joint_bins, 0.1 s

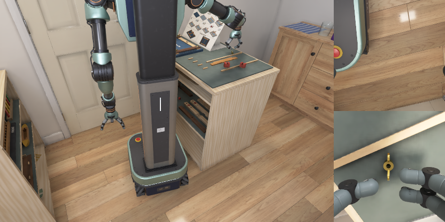R joints 10 63 51 63 -81 -119, 365 -721 848, 0 0 -100, 9 100 0, 21, tips 0 -20 130, 12 18 130, -12 18 130. L joints -32 4 66 0 -35 -89, 80 286 489, 0 6 -100, 3 100 6, 126, tips 0 75 145, 12 -74 147, -12 -74 147. Torso joints 737. Base. Camera -1036 195 1480, 75 -20 -62, -26 -97 0

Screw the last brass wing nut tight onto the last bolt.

129 128 128 127 128 128 44 128 128 128 128 128 128 128 128 128 128 128 128 128 128 128 255 128 128 128 128 128 128 128 128 128 128 128 128 128
